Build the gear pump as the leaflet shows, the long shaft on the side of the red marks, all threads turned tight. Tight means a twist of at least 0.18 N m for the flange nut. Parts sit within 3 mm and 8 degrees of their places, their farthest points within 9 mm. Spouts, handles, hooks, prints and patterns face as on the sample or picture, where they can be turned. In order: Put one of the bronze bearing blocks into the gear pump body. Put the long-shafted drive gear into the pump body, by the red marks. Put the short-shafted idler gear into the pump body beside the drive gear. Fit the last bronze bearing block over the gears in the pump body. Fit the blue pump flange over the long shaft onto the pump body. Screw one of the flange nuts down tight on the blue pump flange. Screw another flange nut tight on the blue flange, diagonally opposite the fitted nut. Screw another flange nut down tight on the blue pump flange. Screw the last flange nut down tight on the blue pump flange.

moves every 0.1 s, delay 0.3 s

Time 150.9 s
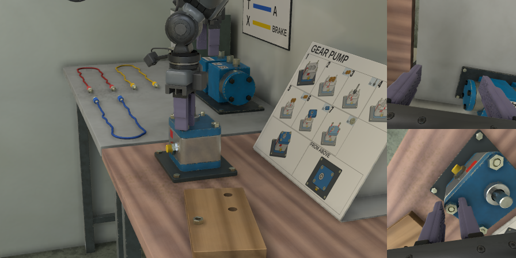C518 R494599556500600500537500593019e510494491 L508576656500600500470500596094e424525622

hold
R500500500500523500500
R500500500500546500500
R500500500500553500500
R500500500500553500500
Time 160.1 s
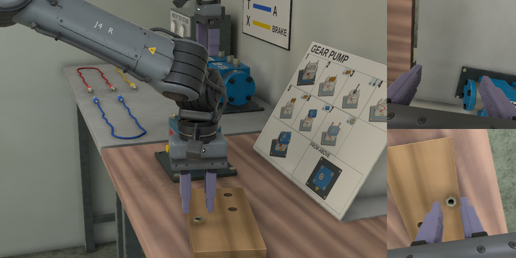C518 R501614484500600500401500488031e432516456 L508576656500600500470500596094e424525622

R500506500
R501509500
R501511500
R500510500
R499507500
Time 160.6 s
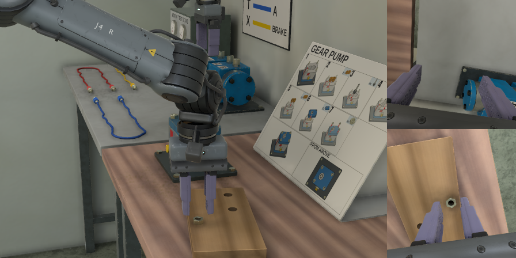C518 R501616484500600500401500488031e433516456 L508576656500600500470500596094e424525622

R500504500
hold
hold
R500500500500500500473
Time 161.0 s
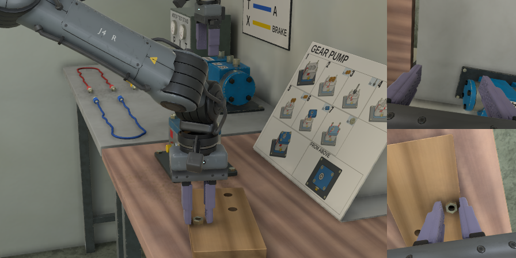C518 R501620484500600500401500488027e434516457 L508576656500600500470500596094e424525622

hold
hold
hold
hold
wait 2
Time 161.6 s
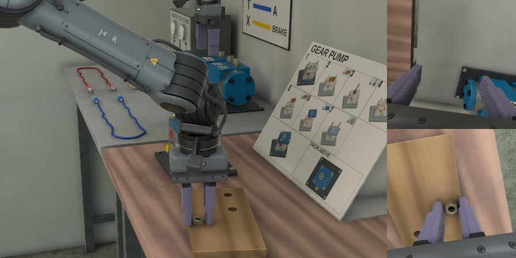C518 R501620484500600500401500488026e434517457 L508576656500600500470500596094e424525622

hold
R500494500
R500487501500498500500
R500478506500492500500
R500472512500483500500
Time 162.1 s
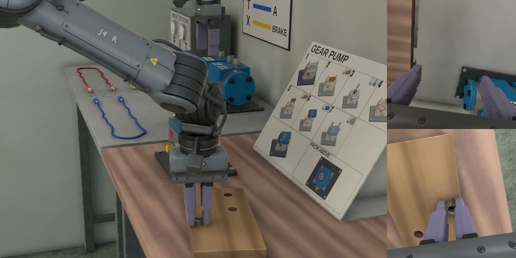C518 R501620484500600500401500488016e434517457 L508576656500600500470500596094e424525622

R501475522500470501500
R501480531500459501500e520499495
R502485536500453500500e525499497
R501488538501450500500e530500499
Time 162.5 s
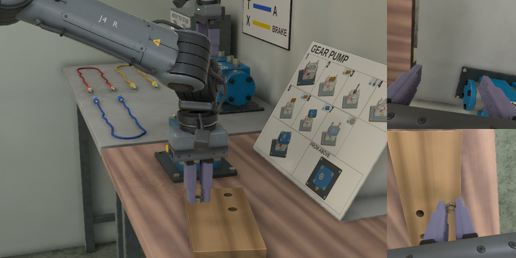C518 R501610488501600500405500469016e433515455 L508576656500600500470500596094e424525622

R501490538501449501500e532501503
R501490538500449501500e533501507
R501489538500449500500e533502511
R502489538500449500500e532503515
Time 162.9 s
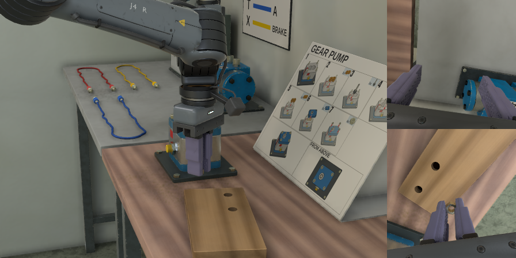C518 R501603504500600500451500413016e444515453 L508576656500600500470500596094e424525622

R502490538500449500500e532503519
R501490538500449501500e532502522
R501489538500449501500e531502524
R502488539501449500500e541495523
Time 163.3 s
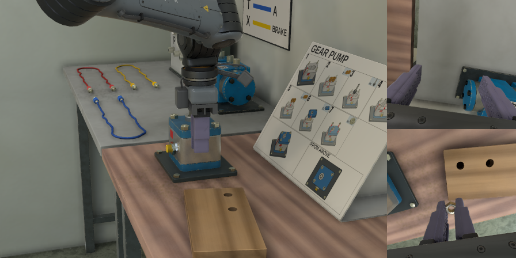C518 R502598521501600500528500404016e459516457 L508576656500600500470500596094e424525622

R501489539501449500500e554484522
R501489538500449500500e560475525
R501489538500449501500e559470532
R501490538500449501500e555466538
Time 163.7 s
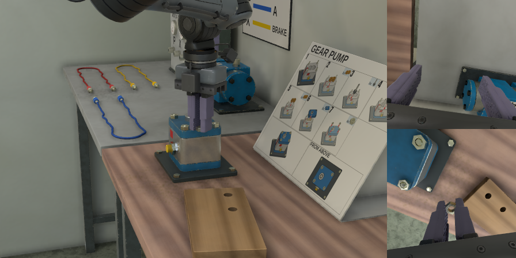C518 R503594538501600500588500453016e474515467 L508576656500600500470500596094e424525622

R501490537500449500500e546467541
R501491537500449500500e536470545
R500493538500449501500e528471548
R501496539500450501500e522469551
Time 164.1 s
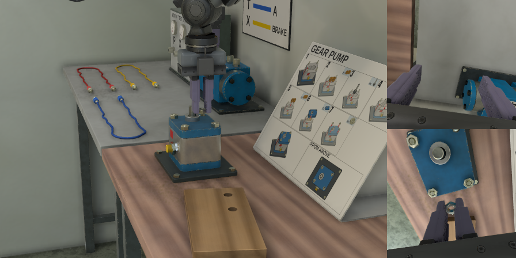C518 R503589555500600500595500530016e500503481 L508576656500600500470500596094e424525622

R501500537500452500500e514472550
R501505534500455500500e508473550
R499515526500466500500e505471550
R500521517500478500500e500472548
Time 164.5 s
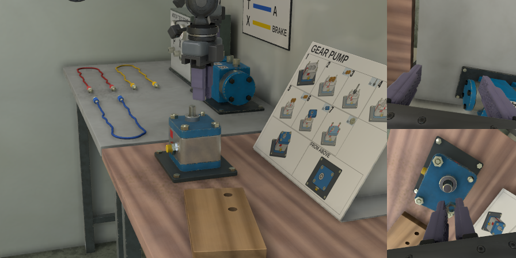C518 R504587572500600500547500588016e513489502 L508576656500600500470500596094e424525622

R501519507500489500500e497483531
R502514501e496495514
R500508499e498500504
hold
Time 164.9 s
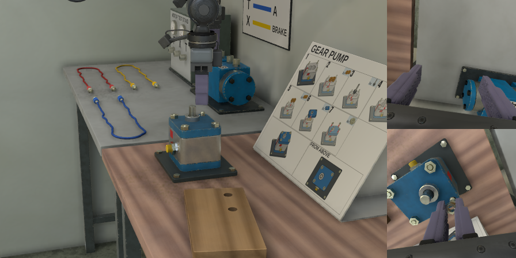C518 R504593582500600500503500600016e515477525 L508576656500600500470500596094e424525622

hold
hold
R500502499
R500504500
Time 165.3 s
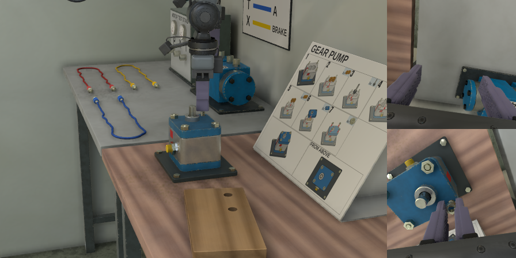C518 R504596582500600500502500600016e514476529 L508576656500600500470500596094e424525622

R500504500
R500503500
R500503500
R500502500
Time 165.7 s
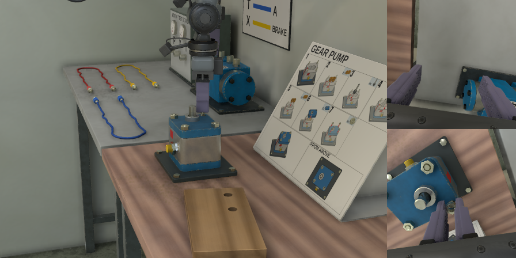C518 R504597582500600500502500600016e514476529 L508576656500600500470500596094e424525622

R500501500
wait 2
R500501500500523500500
R500501500500546500500
R500501500500554500500
